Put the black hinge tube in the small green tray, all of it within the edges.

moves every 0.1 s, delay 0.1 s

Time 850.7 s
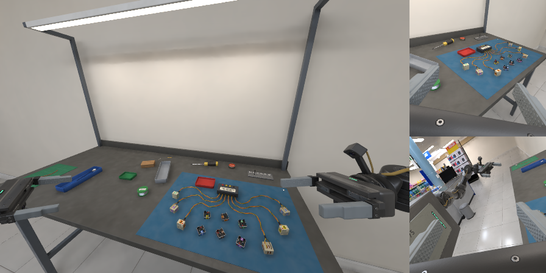C519 R550554307400507499501528596110e641599271 L394576334585521549547515413110e345590242

hold
R500498500 L500498500
R500493500e500493500 L500493500e500493500
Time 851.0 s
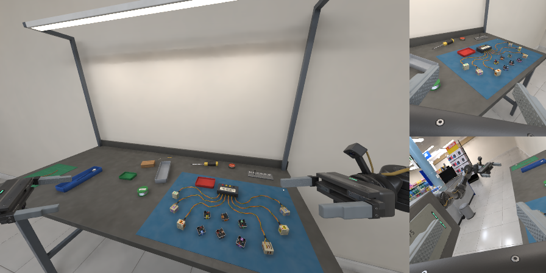C519 R550554307400507499501528596110e641599271 L394575334585521549547515413110e345590242

R500486500e500486500 L500486500e500485500
R500479499e500479500 L500479500e500479500
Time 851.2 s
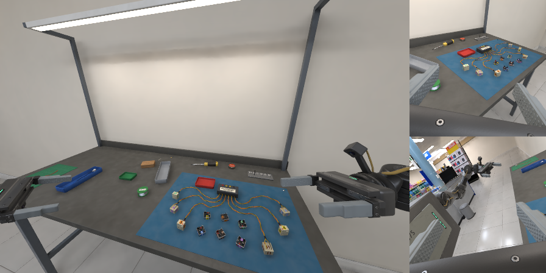C519 R550553307400507499501528596110e641599271 L394575334585521549547515413110e345590242

R500474499e500476502 L500474499e500476501
R500472500e500474502 L500472500e499475501
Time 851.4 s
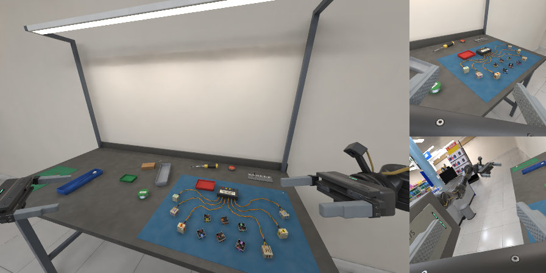C519 R550553306400507499501528596110e640598272 L394575334585521549547515413110e345589243

R500475500e500476501 L500475500e500477501
R500478500e500478500 L500478500e500478500
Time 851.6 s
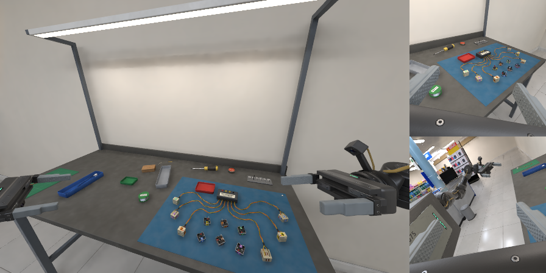C519 R550552307400507499501528596110e641598272 L394574334584521549547515413110e345589243

R500479500e500479499 L500479500e500479500
R500479500e500479500 L500479500e500478500
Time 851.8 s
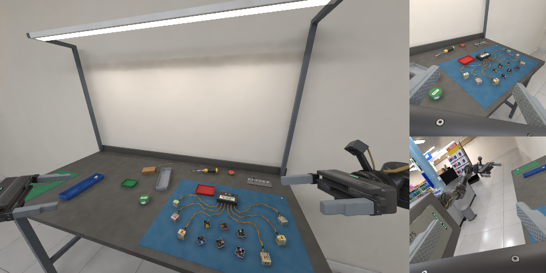C519 R550552307400507499501528596110e641598272 L394574334585521549547515413110e345589243

R501479500e500479500 L500479500e500479500
R500479500e500480500 L501479500e500479500
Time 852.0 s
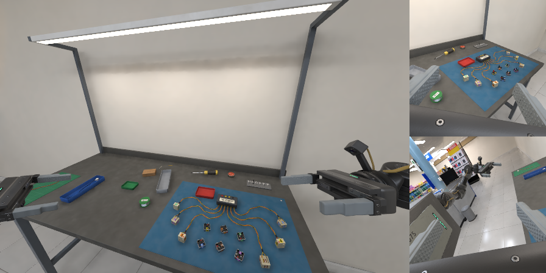C519 R550552307400507499501528596110e640598272 L394574334585521549547515413110e345589243

R500479500e500479500 L501479499e500479500
R500478499e500478500 L500478499e500478500
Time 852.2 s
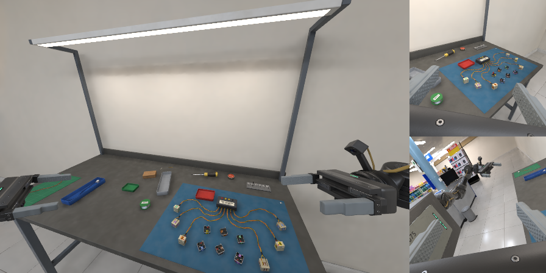C519 R550552307400507499501528596110e640598272 L395574334585521549547515413110e345589243

R500478499e500478499 L500478500e500478500
R500481500e500480498 L500480500e500479499
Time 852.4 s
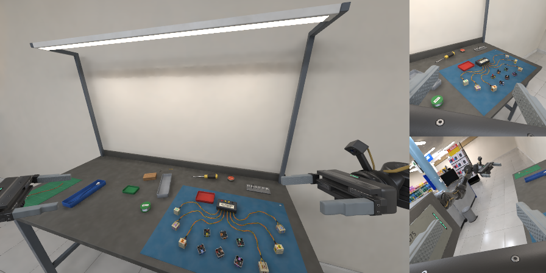C519 R550552306400507499501528596110e640598272 L394574334585521549547515413110e345589243

R500485500e500483497 L500485500e501482498
R500492500e500491497 L500492500
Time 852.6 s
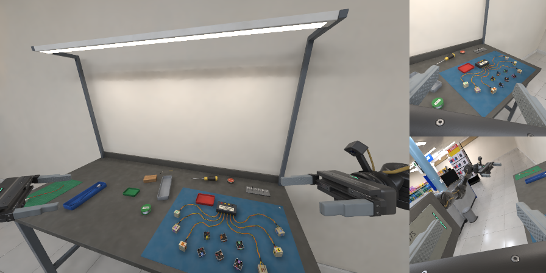C519 R550553307400507499501528596110e640599272 L394575334585521549547515413110e345590242

hold
hold
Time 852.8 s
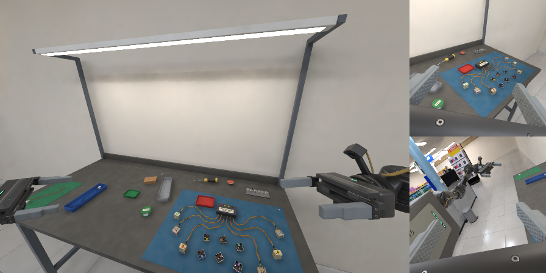C519 R550554306400507499501528596110e640599271 L394576334585521549547515413110e345590242

hold
hold
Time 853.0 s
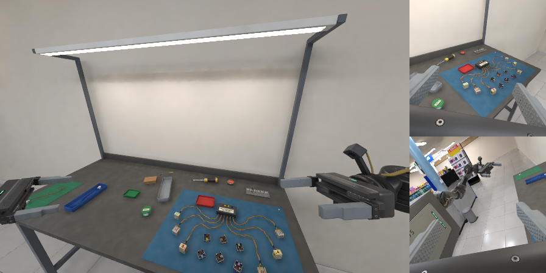C519 R550554306400507499501528596110e641599271 L394576334585521549547515413110e346590242

hold
B501500498
B503500491
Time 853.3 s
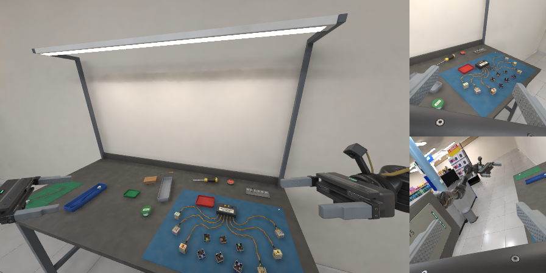C519 R550554306400507499501528596110e641599271 L394576334585521549547515413110e346590243

B508500479
R502500501 B513500465
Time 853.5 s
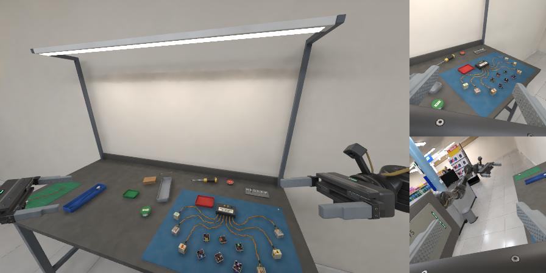C519 R550554307400507499501528596110e642599271 L394576334585521549547515413110e346590245

L503500503 B518499452
R503501502 L503500503 B522499440
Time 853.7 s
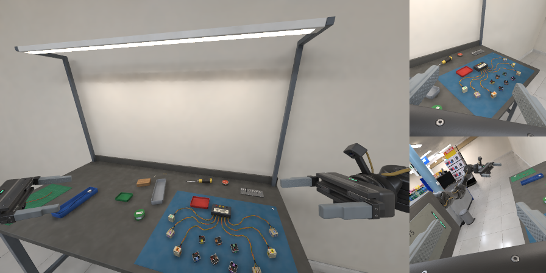C519 R550554306400507499501528596110e643599270 L395576334585521549547515413110e347590248

B525498434
B528498429
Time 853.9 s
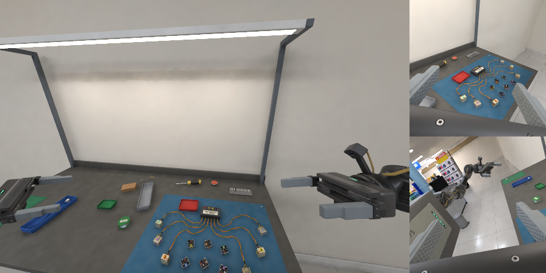C519 R550554306400507499501528596110e642599269 L395576334585521549547515413110e347590248

L501500500 B529498425
R501500500 L501500501 B529498425
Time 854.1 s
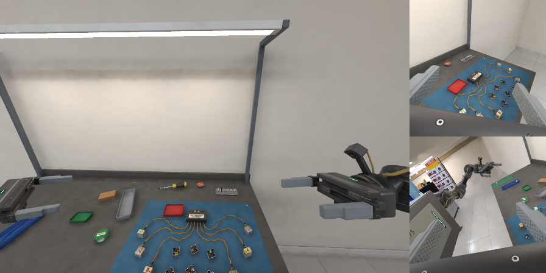C519 R550554306400507499501528596110e643599269 L395576334585521549547515413110e347590249

B528498428
B527498431
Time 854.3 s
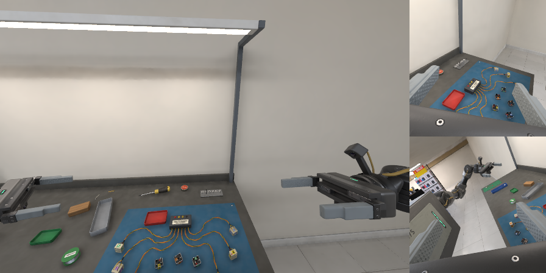C519 R550554306400507499501528596110e643599268 L395576334585521549547515413110e347590248

B523499439
B520499448
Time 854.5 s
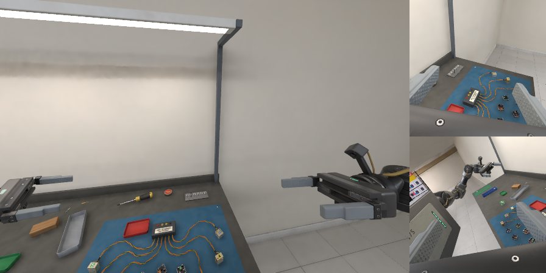C519 R550554306400507499501528596110e642599269 L395576334585521549547515413110e346590246

B516499459
L498499498 B511499471
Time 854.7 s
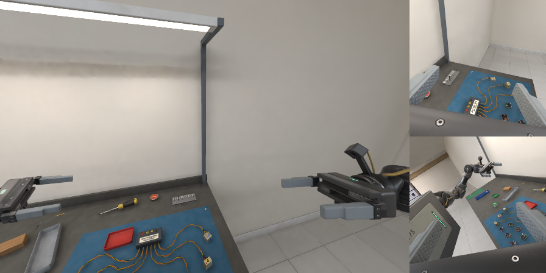C519 R550554306400507499501528596110e641599271 L395576334585521549547515413110e345590242

R499499499 B505500485
R498499499 L498499496
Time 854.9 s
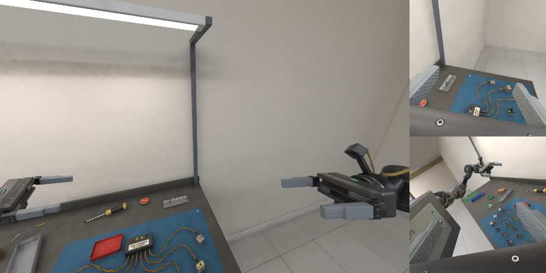C519 R550554306400507499501528596110e641599270 L395576334585521549547515413110e345590242

hold
hold
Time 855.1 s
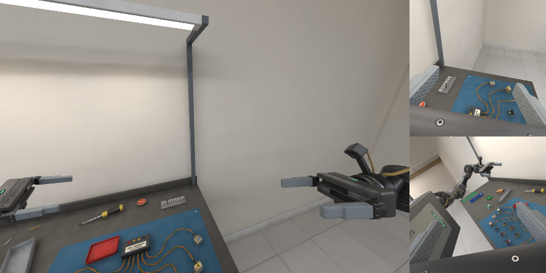C519 R550554307400507499501528596110e640599271 L394576334585521549547515413110e345590242

hold
hold
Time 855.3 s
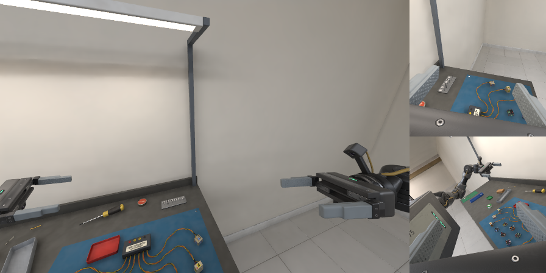C519 R550554307400507499501528596110e641599272 L394576334585521549547515413110e346590243

hold
hold
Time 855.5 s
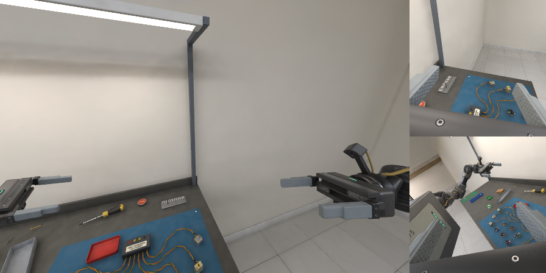C519 R550554307400507499501528596110e640599271 L394576333585521549547515413110e345590242

hold
hold
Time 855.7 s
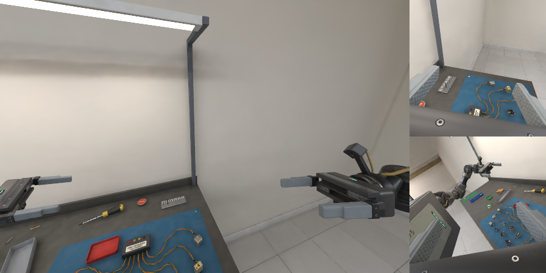C519 R550554307400507499501528596110e641599271 L394576334585521549547515413110e345590242

Le502505505
Le503509508
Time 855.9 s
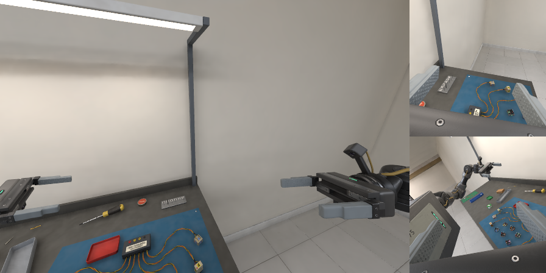C519 R550554307400507499501528596110e641599271 L394576334585521549547515413110e346591243

L501500501500500500460e503508508
L505505506498497501460e503508507
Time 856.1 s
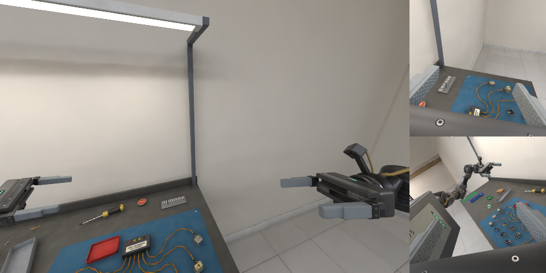C519 R550554307400507499501528596110e640599271 L394576334584521549547515413110e346592245

L511510513496494501460
L519519522492490502460
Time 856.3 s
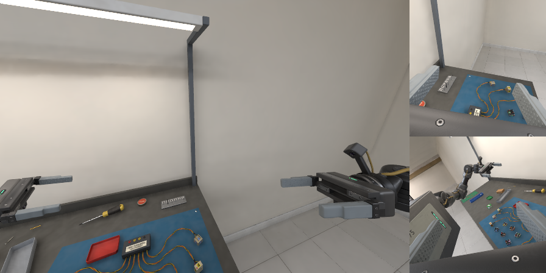C519 R550554307400507499501528596110e641599271 L396577335583522551549514414101e347594246

L524525529490487503460
L527527533489484504460
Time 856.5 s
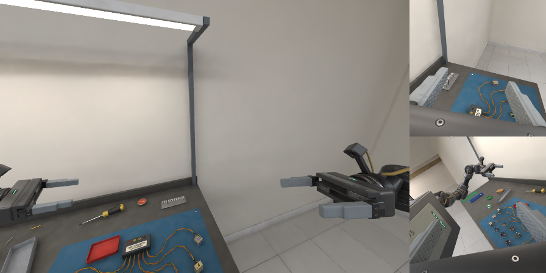C519 R550554307400507499501528596110e641599272 L400581340579527555555509417072e347594248

L527528534489484503460
L525527531489485503466e499483521
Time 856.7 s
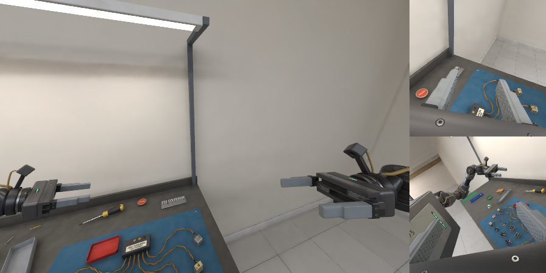C519 R550554307400507499501528596110e641599271 L406587347571534561564505423043e347591251

L523525529490485503500e500482524
L521524527490486503500e504489530
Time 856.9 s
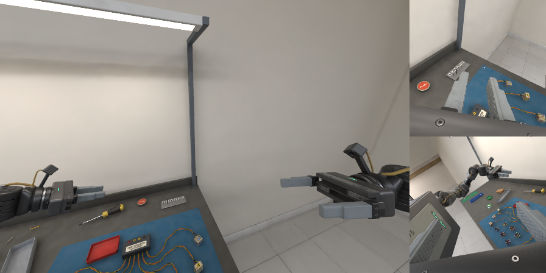C519 R550554307400507499501528596110e641599271 L411592353564540565571500430016e347587256

L519524526491486502500e512508537
L519523526491487502500e520520544
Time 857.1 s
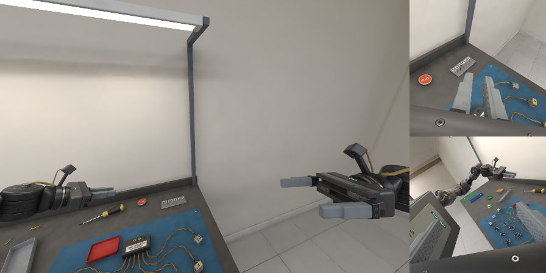C519 R550554307400507499501528596110e641599272 L415597359557546568578497437016e349588263

L522526527490486503500
L524528530489485504500
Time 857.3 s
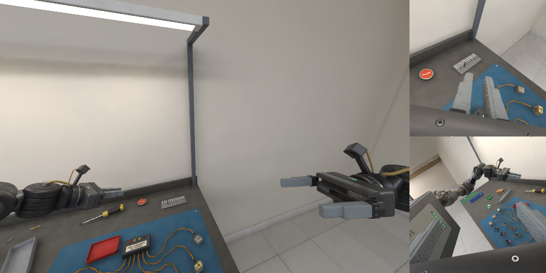C519 R550554307400507499501528596110e641599271 L419602364550551570583494445016e354593273

L526531532488484504500e536513557
L526530532488484504500e533498553
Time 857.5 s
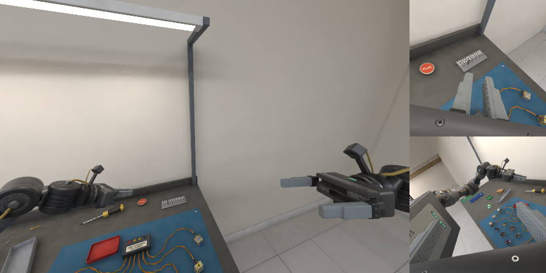C519 R550554307400507499501528596110e641599271 L424608371541558570589492454016e361596284

L525531531488484504500e531488549
L523531530489484504500e534483547
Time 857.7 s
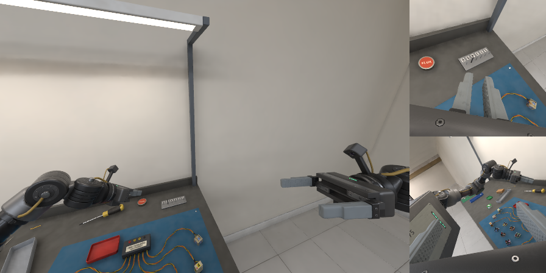C519 R550554307400507499501528596110e640599271 L429615377532565569593491465016e367594294

L522533530488484504500e536481545
L521533530488484504500e540481543
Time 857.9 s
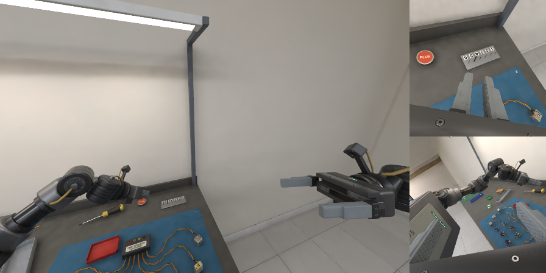C519 R550554307400507499501528596110e641599271 L434621383523571567597491476016e375590303

L521535530488483504500e547483542
L520536529488483504500e550487538
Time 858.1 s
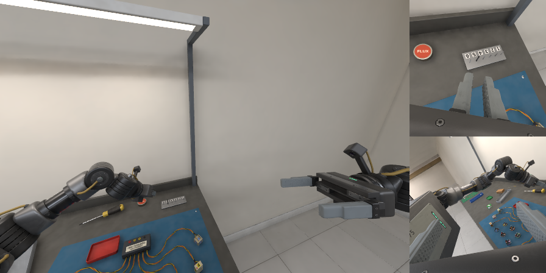C519 R550554307400507499501528596110e641599271 L438628390514577563599492487016e384587312

L518536528488484503500e554489534
L515537528488484503500
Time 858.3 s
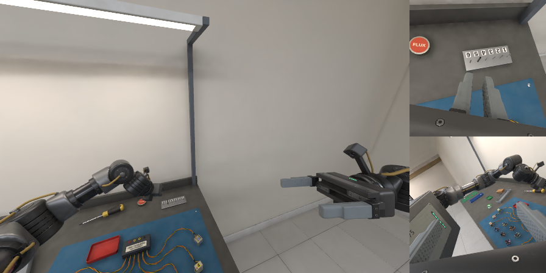C519 R550554307400507499501528596110e640599271 L443637397503583555600495502016e395584319

L511534524490486503500
L507531519492488503500
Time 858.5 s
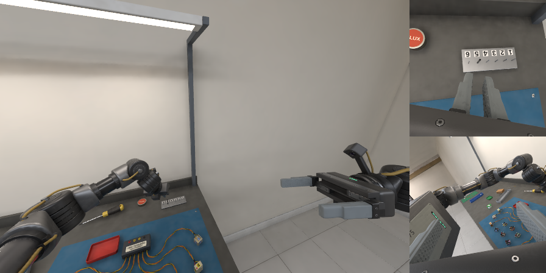C519 R550554307400507499501528596110e640599271 L445642401497586550599497510016e407584324

L503524513495493502500
L501519509
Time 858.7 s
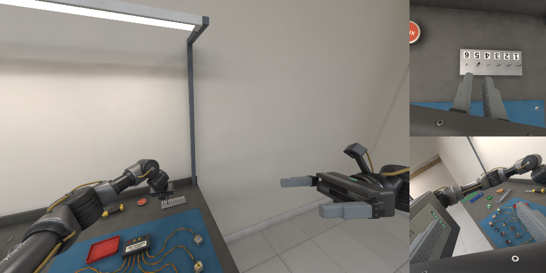C519 R550554307400507499501528596110e640599271 L446648405492589545598500518016e414584326

L499512505500499500500
hold
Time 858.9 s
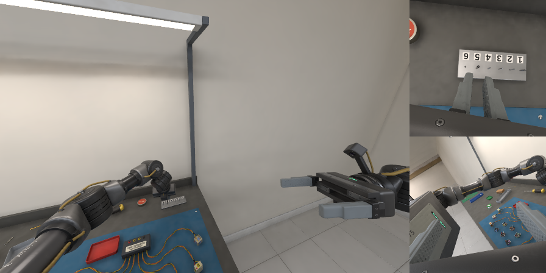C519 R550554307400507499501528596110e640599271 L447651407491589544598500519016e416585327

hold
hold
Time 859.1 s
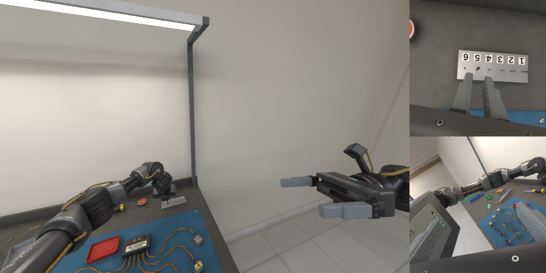C519 R550554307400507499501528596110e641599271 L447652407491589545598500519016e417585327

L499507506
L497514513500500499500
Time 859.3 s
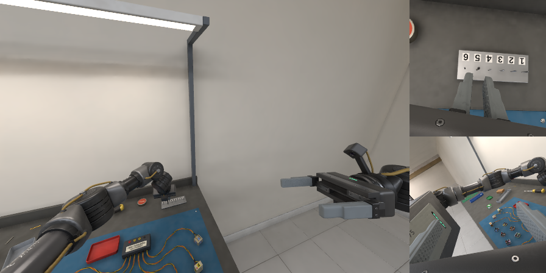C519 R550554307400507499501528596110e640599271 L446652407491589545598500519016e417585327

L497521514
L498522511
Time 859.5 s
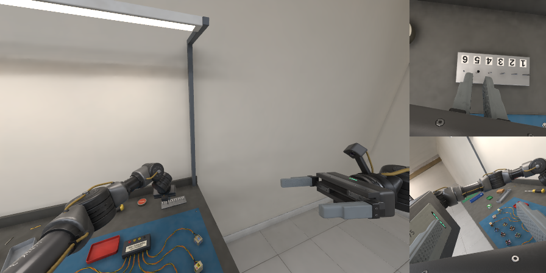C519 R550554307400507499501528596110e640599272 L446655410492589545598500519016e420586327

L499519507
L499512504
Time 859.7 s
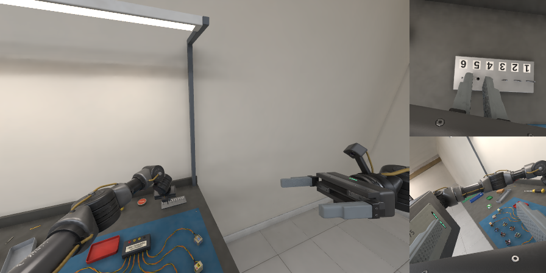C519 R550554307400507499501528596110e640599271 L445661412492589544598500519016e423588327

L500506501
hold
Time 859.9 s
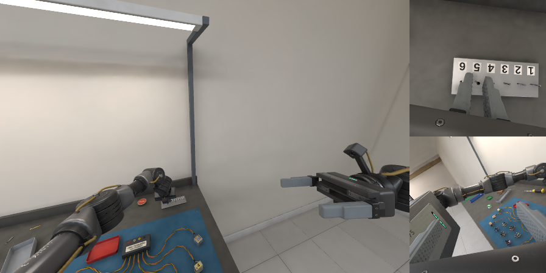C519 R550554307400507499501528596110e640599271 L445662413492589545598499519016e424588327

hold
L499499500500500500484
